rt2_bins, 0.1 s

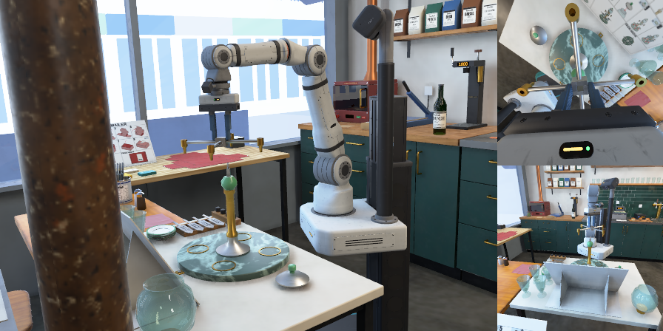R 465 260 388, 0 0 -100, 96 -29 0, 30. Base. Camera 495 1560 557, -8 -98 -20, -99 9 -5

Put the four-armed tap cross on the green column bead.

0 125 125 118 128 128 128 252 128 128 128
